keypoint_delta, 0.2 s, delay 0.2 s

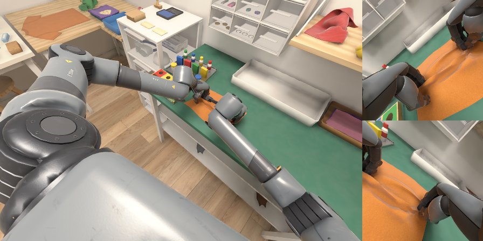R 231 594 418, 1 100 1, 74 -2 67, 0, tips 16 50 119, 24 54 124, 6 56 124, -13 50 121. L 98 594 531, 1 100 -1, -77 0 -64, 25, tips 17 -26 123, 25 -66 124, 6 -70 124, -14 -66 121. Base. Camera 610, 0 83 56, 100 0 0

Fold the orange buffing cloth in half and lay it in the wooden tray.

R500506501499500498499500498t505521488i499483492m500488495r500501500 L510504509476495480488505489t500504501i500495500m500499501r499494500 B500500500
